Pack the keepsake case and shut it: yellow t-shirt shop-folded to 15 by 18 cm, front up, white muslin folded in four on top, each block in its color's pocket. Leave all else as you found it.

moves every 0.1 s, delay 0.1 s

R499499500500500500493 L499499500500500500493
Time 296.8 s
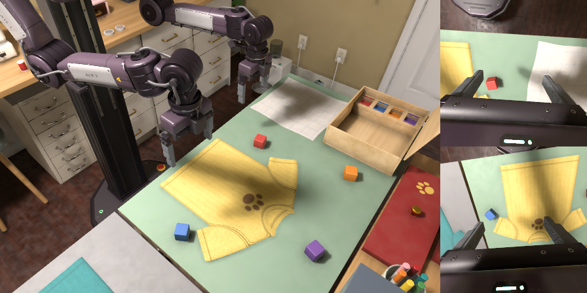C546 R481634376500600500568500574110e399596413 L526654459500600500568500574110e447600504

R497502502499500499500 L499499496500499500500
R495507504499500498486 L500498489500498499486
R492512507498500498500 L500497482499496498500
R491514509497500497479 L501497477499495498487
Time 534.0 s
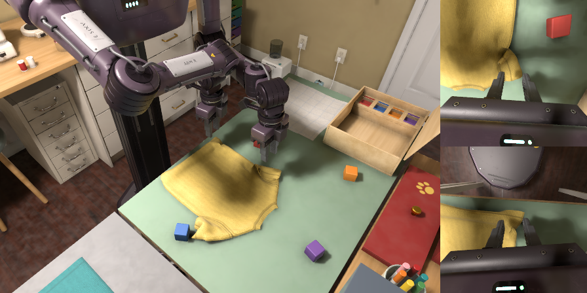C546 R492674435500600500553500585033e454586376 L534668402506600494569500573033e490623486

hold
hold
hold
hold
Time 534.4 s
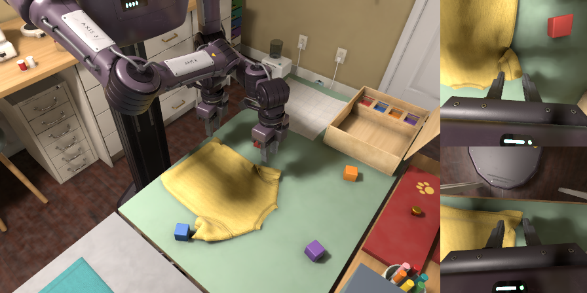C546 R493674436500600500554500584033e455587376 L534668402506600494568500573033e490623486

hold
R498499500
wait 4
Le498500495
hold
Le496500491
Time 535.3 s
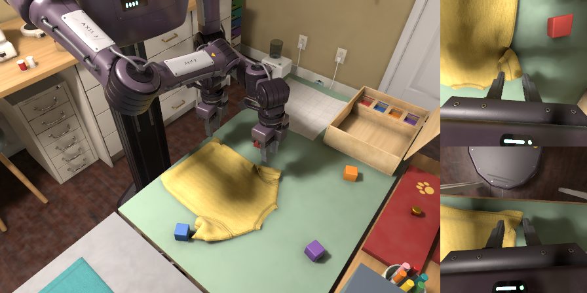C546 R493674436500600500554500584033e455586376 L534668402506600494568500573033e490623486

hold
Le497500489
Le498500486
Le499499486
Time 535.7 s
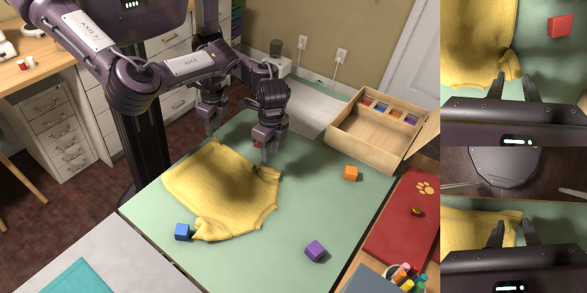C546 R492674436500600500554500584033e455587376 L534668402506600494568500573033e488623483

L499499500e500499486
Le500499486
Le500499485
Le500498484
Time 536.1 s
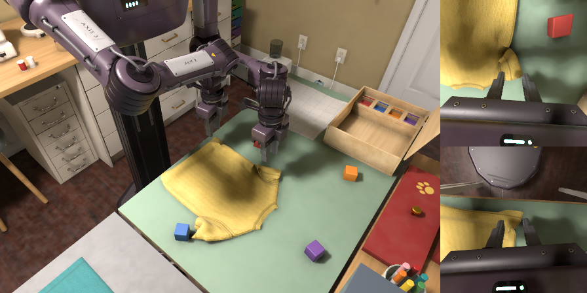C546 R493674436500600500554500584033e455587376 L534668402506600494568500573033e487623477

R499500500500501500497 L498500499500499500497e502498486
R499503500 L498502494500495500500e508499493
R499506500 L496505489500491501500e513500499
R500508501 L495506485500488501500
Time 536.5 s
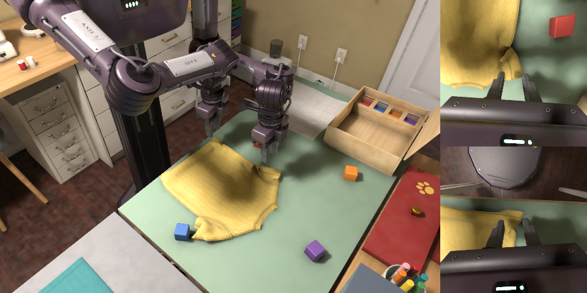C546 R493675436500600500554500584033e455587377 L534669401507600494565500576033e488622473

R500509501 L495508483500486500500
R500511500 L495510483500485500500
R500512501 L495511484500485500500
R500512501 L496511486500487500500
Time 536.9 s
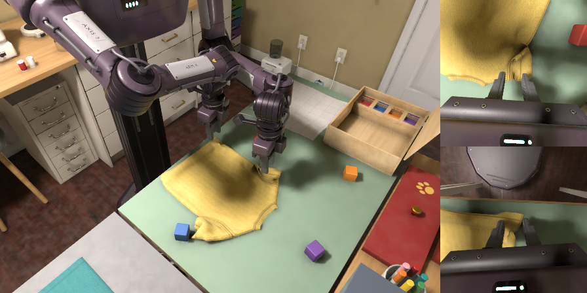C546 R493679436500600500554500584033e454588378 L532673394507600496549500587030e495622473

R501511501 L497511489500490501500
R500510501 L497511492500492501500
R500509501 L497513495500493501500
R500506500 L499513496500494500500
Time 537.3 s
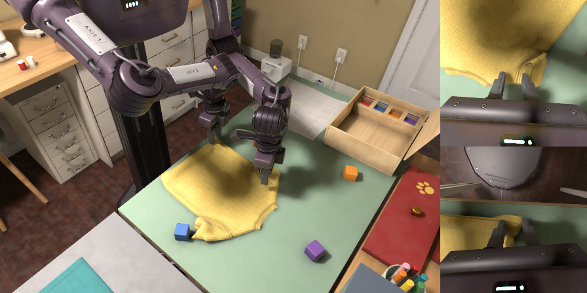C546 R494684436500600500554500584030e454590380 L531678389506600498533499594030e501621471

R499503500 L499513497500496500500
R498502499e494506499 L499510498500497501500
R497502497500500500490e492507497 L499506500
R496502496500500500490 L499502501499499500500
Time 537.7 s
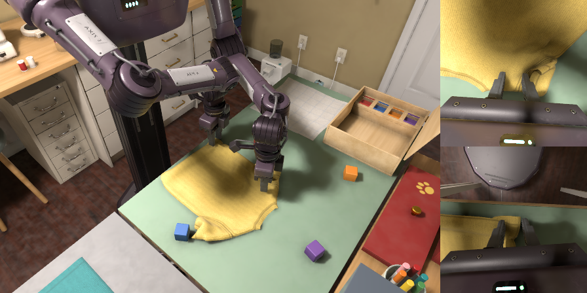C546 R494686436500600500554501584030e453592380 L531684387505600499526499597030e504620470

R496502496500500499490 L499500504
R496502495 L500499507
R497502497501500500490 L501499510
R497502496500500500500 L502499512
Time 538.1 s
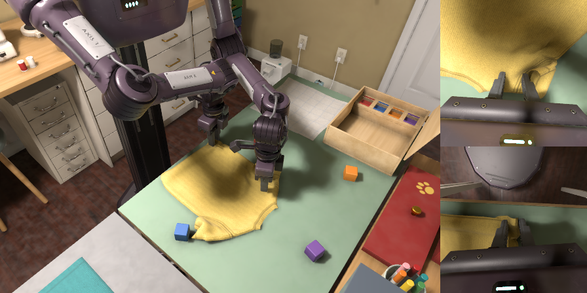C546 R493686435500600500554500584020e452593379 L531685389505600499525500597030e504620472

R498502498500500500495 L503500514
R498502498 L503499515
L503500517
L503499517
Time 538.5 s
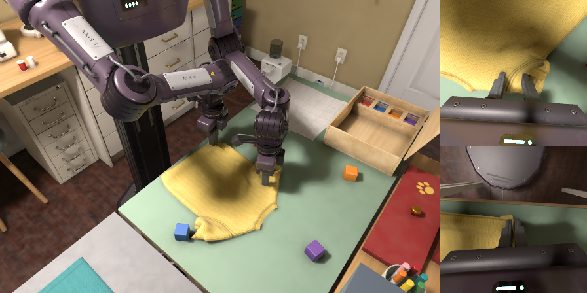C546 R492686434499600500554501584004e451592378 L533685395505600498525500597030e502621476

L504499518
L503500517
L503500516
L503499515
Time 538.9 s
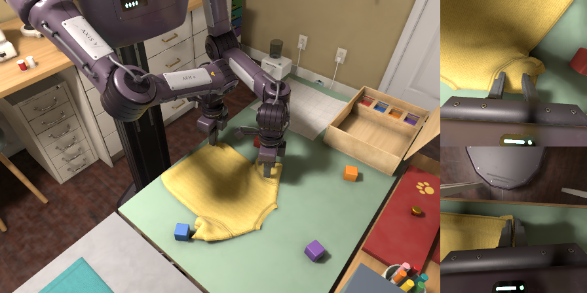C546 R492686434499600500554501584004e451592378 L535685402505600498525500597030e499622482

L503499514
L502499512
L501500510
L500500507
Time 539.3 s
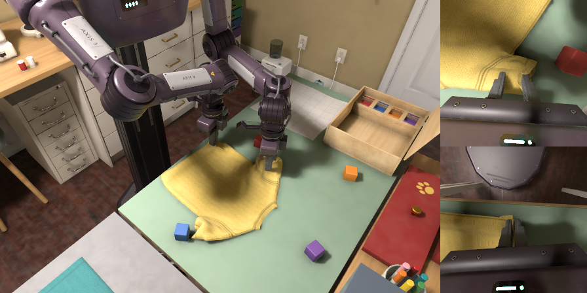C546 R492686434499600500554501584004e451592378 L537685408505600498525500597030e497623486

L500499503
L499499501
hold
hold
hold
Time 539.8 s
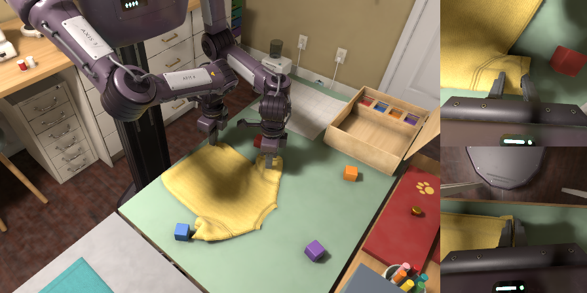C546 R492686434499600500554501584004e451592378 L537685410505600498525500597030e496623487

L499502500
L500504500
L500502499
L499500497500500500490
L498501496500500500490
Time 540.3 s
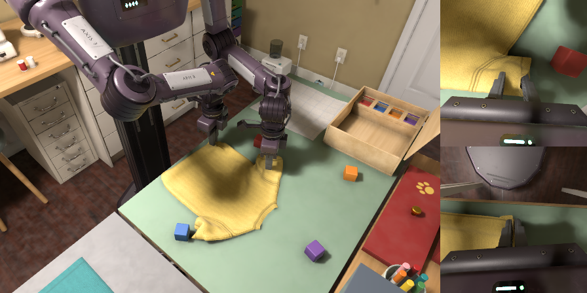C546 R492686434499600500554501584004e451592378 L537686410505600498525500597030e497622487

L498500496500500500490
L498500497
L498501496
L498500497501500500490
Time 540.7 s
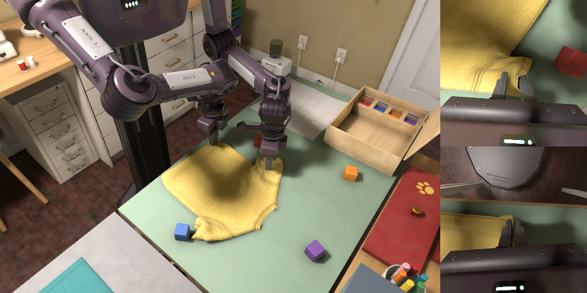C546 R492686434499600500554501584004e451592378 L537686408505600498526500597020e498622486

L498500497
hold
hold
L499501500500500499496
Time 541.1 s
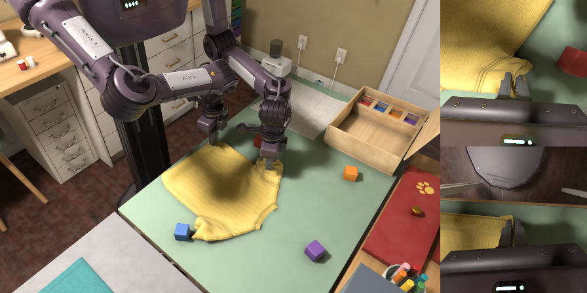C546 R492686434499600500554501584004e451592378 L536686407505600499525500597009e498622485

hold
hold
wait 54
L499500500
R498500499501501499500 L499496500500502500500
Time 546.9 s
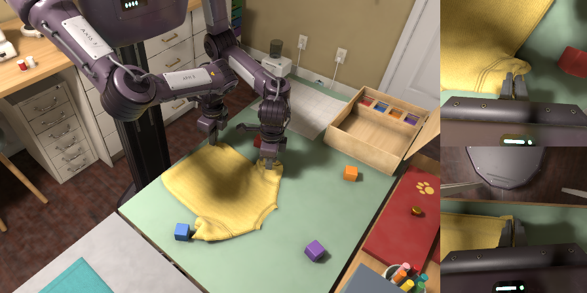C546 R492686434499600500554501584004e451592378 L536686407505600499526499597004e499622485

R498497499502501498500 L498491499501504499500
R497494499502501498500 L497486497501506499500
R497492499503502498500 L495484496501508498500
R496492498503502498500 L495483496502508498500
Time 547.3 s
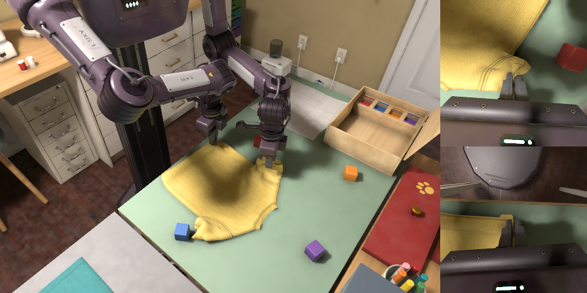C546 R492685434501600502555498584004e449592376 L536683406506600500531498595004e497623483

R497492498503502498500 L494484495503508498500
R497493497503502497500 L493485493503509498500
R495493496504502497500 L491486491502509499500
R494494496504501498500 L489487489502509499500
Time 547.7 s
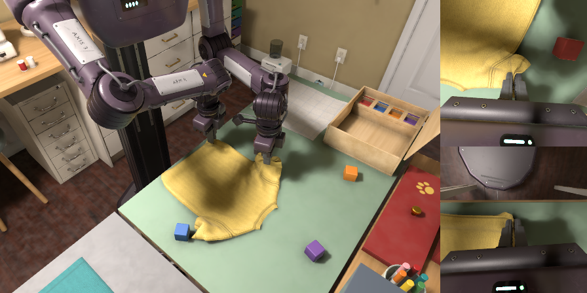C546 R491681433505600506557492582004e445592371 L534676404509600502543494590004e494623480

R494494495504501498500 L487487487503510499500
R494495494503502497500 L486490486503510498500
R493497494503502497500 L486493485502509498500
R493499494504502498500 L486498486502509498500e504497486
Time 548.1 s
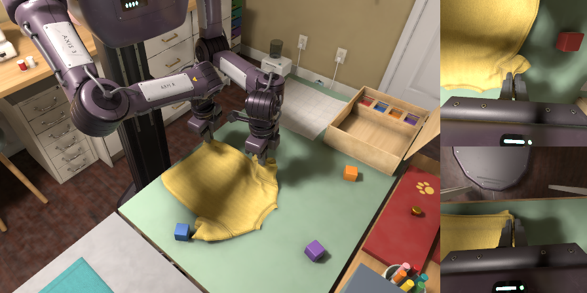C546 R489679430509599512559485580004e439591365 L529671398511599504555490583004e492622474

R493499494504502498500 L485500486502509499500e506497486
R493500494503502497500 L485502485502509499500e508497488
R493501494503502497500 L485502485502510498500
R494501494503502497500 L486503487502510498500
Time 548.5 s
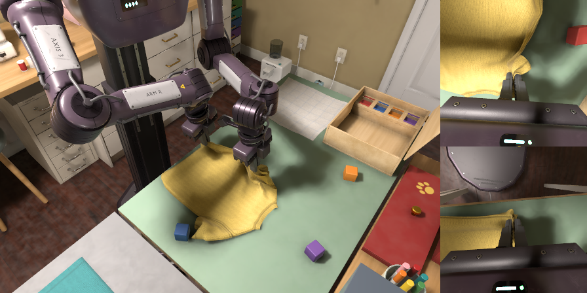C546 R486679427513598516560479577004e432591360 L523671392514599506566486574004e494621469

R494500495503502497500 L487504488502509498500
R495502496503502497500 L489506488501509499500
R495503496503502498500 L490509490501509499500
R496504496503502498500 L491511492501509498500
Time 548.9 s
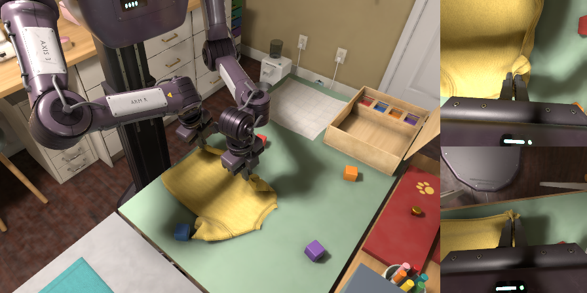C546 R484679425518596520562473574004e424591356 L517673386518598506576482563004e498620465

R496505497503502497500 L492513492501508498500
R496506498503501497500 L494513494501508498500
R497505499503501498500 L495513496501507498500
R499504500502502498500 L496512498501507499500
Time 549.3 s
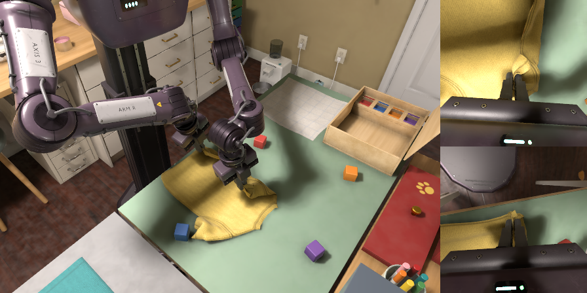C546 R482682423522595524562467571004e418591354 L514679382522597506582478552004e505618462

R499504500502501498500 L498510499500506499500
R499504500502501498500 L499508500500505499500
Re499498499 L500506501500504499500
R499501501 L500503501500502500500
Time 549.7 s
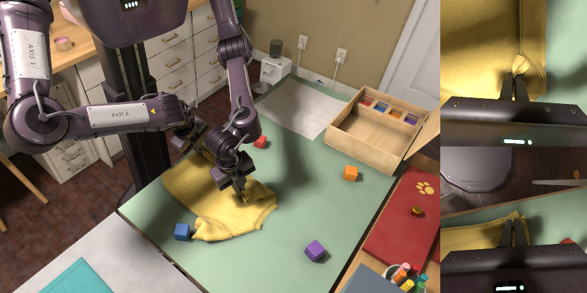C546 R482683423525593527563463569004e414591354 L513683381525597505586476545004e509616461

hold
hold
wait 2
R500500501
hold
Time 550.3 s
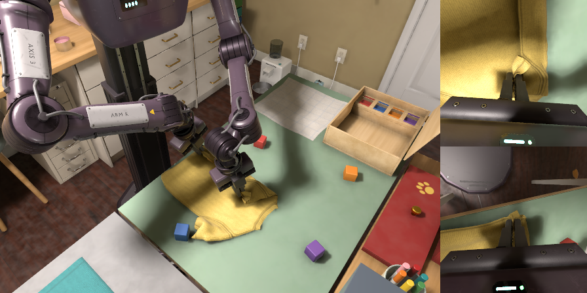C546 R482684423525593527563463568004e415591353 L513684381525597504587476543004e510615460

hold
L497499499
R498500499 L495499497
R497500498 L494499497
R497500498500500500510 L495499497500500500510
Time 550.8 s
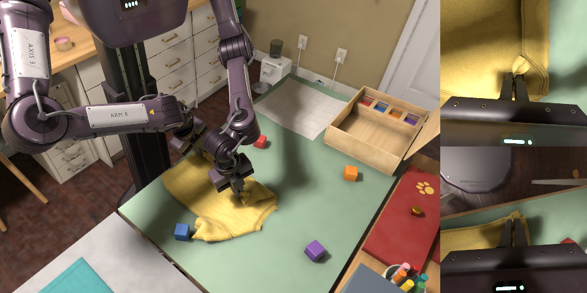C546 R481684422525593527563463568004e415591353 L512684380525597504587476543004e510615460

hold
L498499500
R500500501
hold
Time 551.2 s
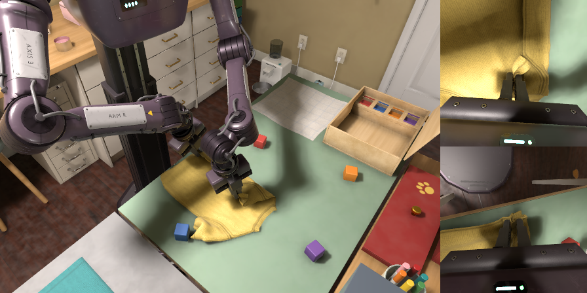C546 R481684422525593527563463568014e414591353 L510684379525597505587476543011e509615459

hold
R499500500499500501508 L500499501500500500508
R498500499495500504500 L498499500498500503500
R496501496491500508509 L495499499496501507508
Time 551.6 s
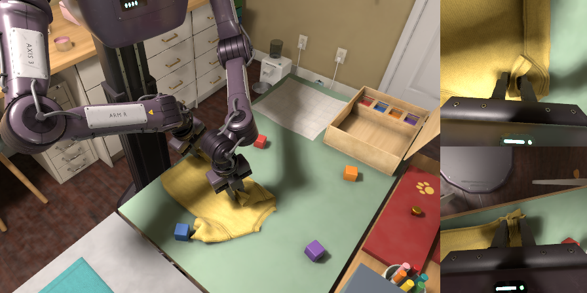C546 R481684422524594526563465569021e414591353 L510684379524597504587476543022e509615459

R495500495490500509500 L493499498496501508500
R494500495491500509500 L493499497497500507500
R496499496494500505500 L494499498498500504500e495503502
Le492505507
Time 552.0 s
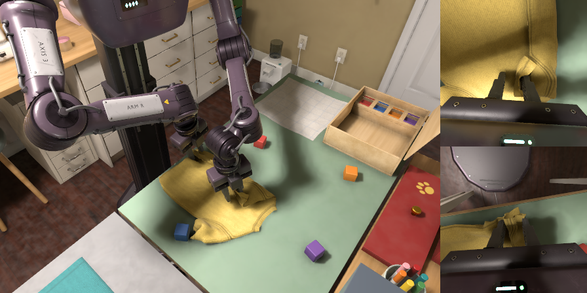C546 R479684420512598514567482572030e423591356 L508684378513599499589488543030e508616461

L499499501e491505509
Le492504508
Le493504507
Le494503506
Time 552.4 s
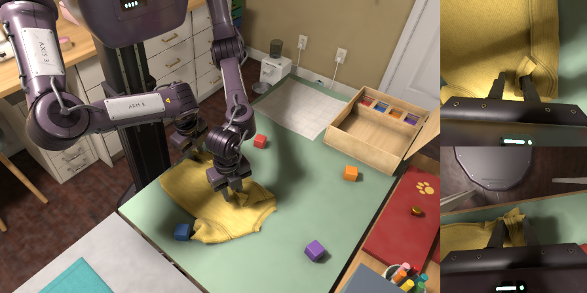C546 R479684419512599512567483573030e424592356 L507684378513599499589489543030e504618464

R500500501 Le494503506
hold
L499499501500500500503e495502503
R497500498497500503500e508497502 L496499499499500502500e492501503
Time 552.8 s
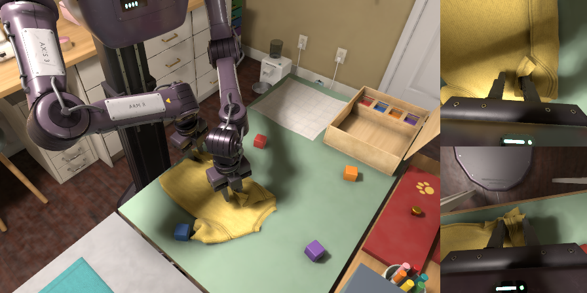C546 R479684419512599513567483573030e424592356 L507684378513599499589489543030e501620467

R494500494494500505500 L491501498497501504500
R492500492493500506500 L490500496497501505500
R491500491494500506500 L488500495498500504500
R491498491495500504500 L487499494498500503500
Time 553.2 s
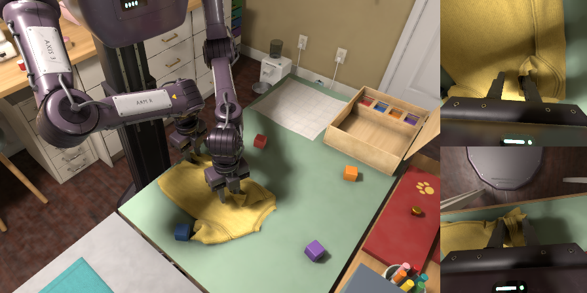C546 R476684416504600505568493573030e428591358 L504684376507600496590496543033e497620468

R491497490496500503500 L487497494498500503500
R491494491497500502500 L488493495
R491491492 L489490496
R491489491 L494487500
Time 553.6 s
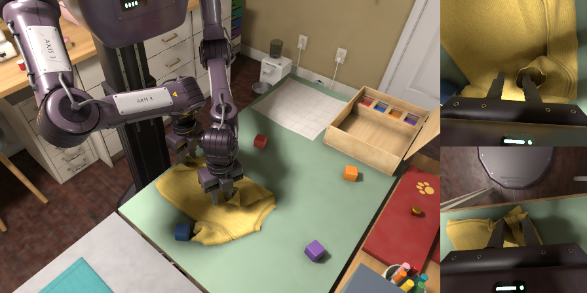C546 R472682412500600500568500574030e428590358 L499682374503600494590499543033e494620467

R491489489 L500485504500498500500
R490487485499500500500 L503483509500497501500
R489485481e486485485 L504480512500497500500
R488484477499500499500 L504478513500496500500
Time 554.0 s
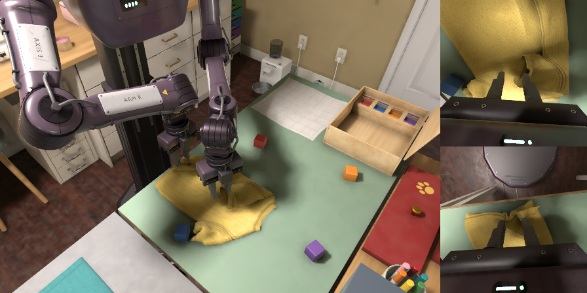C546 R468677406501600499568500574030e423587353 L499676376503600494589500546033e493621469

R487483475499500499500 L503478513500496500500
R488485476499500499500 L502483513500496500500
R490488476499500499500 L501489513500496500500
R493491476 L498494514501497500500
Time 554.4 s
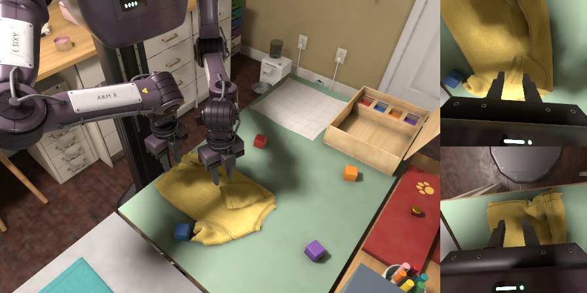C546 R463670395502600498568500574030e413580347 L500667381503600494586500551033e490622473

R496493476499501500500 L495497516501497500500
R499495474499503500500 L491499518501497501500
R501495470499504500500 L487500521502497501500
R503495469500504500500e487487495 L483500523502497501500
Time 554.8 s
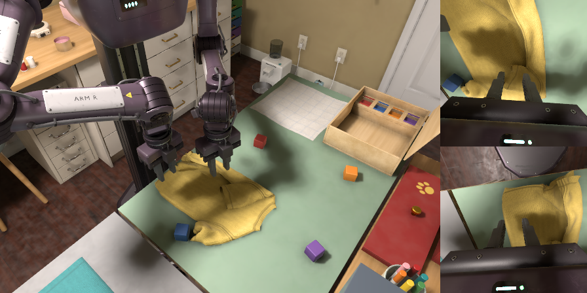C546 R461668383503600497570500572030e405575344 L497666388503600495584500555033e489623479

R505496468500505499500e490488496 L482500524502497501500
R507496470499506499500 L482499524502497502500
R509496472499506500500 L481500524502497502500
R511497475500506500500 L483500521502497501500
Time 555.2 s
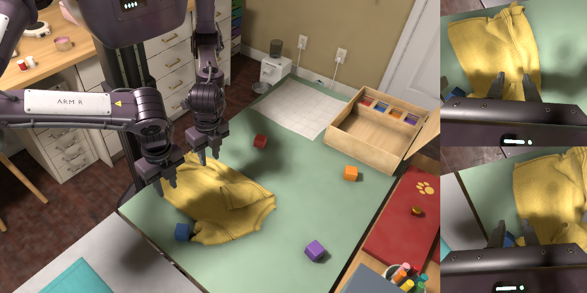C546 R463666369503600496575500566030e400570342 L489666398501600499581500559033e487623487

R512499480500506500500 L485500517
R514499484499506500500 L486500512500499501500
R516500487499506500500 L485501508500499501500
R517501489499507500500 L483503504500499500500
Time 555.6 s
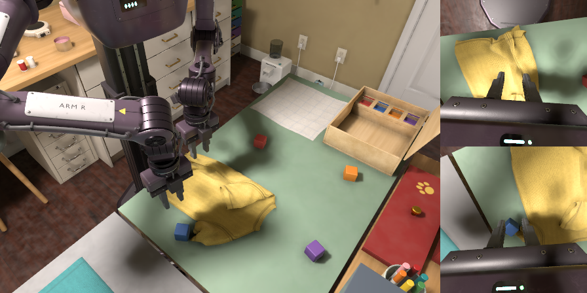C546 R469666360503600496581500559030e401570342 L482667404500600500579500561033e486623494

R518501490499508499500 L480504500500499500500
R518502490499508499500e516499501 L477505496
R518503490500508500500e518500502 L475505493500499500500
R519503491500508500500 L474506491
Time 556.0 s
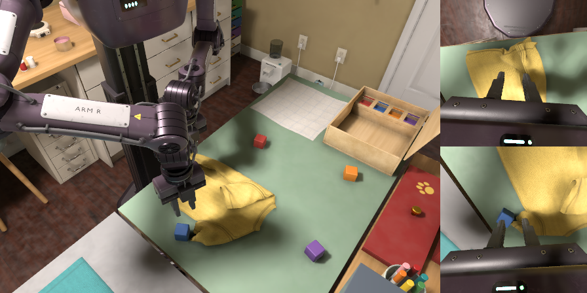C546 R477667355503600495587500549030e408570342 L473669404500600500579500562033e488623493

R518503493499509500500 L474506490500499500497
R516503493499508499500 L475506490
R515503494499507499500 L477506490
R513502495499506500500 L479505491
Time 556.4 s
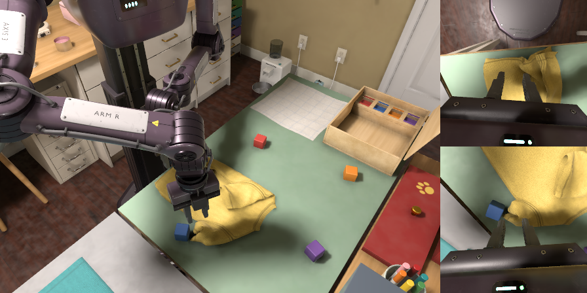C546 R484669351502600494593500537030e415572343 L462672399501600501578499563030e488623486

R511502497500506500500 L483505492
R508501498500504500500 L488504494
R506501499499502500500 L492501496
R503500500499501500500 L496500499
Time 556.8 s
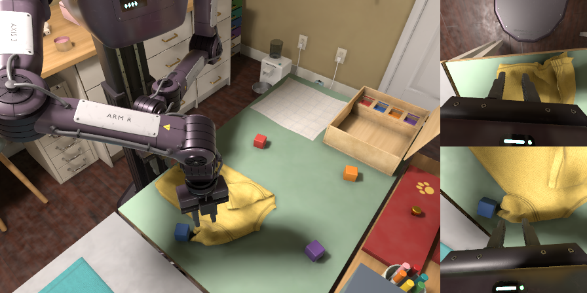C546 R489670349502600494595500531030e419573345 L455674395501600501578499563030e487623480

hold
hold
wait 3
L501500502
hold
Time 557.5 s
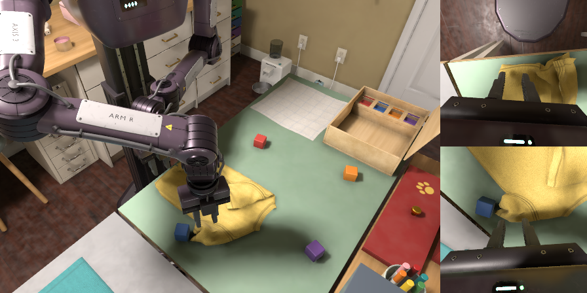C546 R489670349502600493595501530030e420573345 L455674395500600500578499563030e486623480

hold
hold
R500502501 L507500508500500500490
R500505501501500500500 L513500515
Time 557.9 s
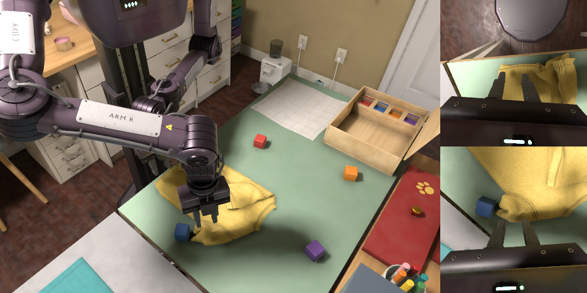C546 R489670349502600493595500530030e420573345 L455674395500600500578500563030e486623480

R500508502 L519500521500501500500
R500510502 L522501525
R500512501501500500500 L523502526500501500500
R500513501 L521502525500502500500
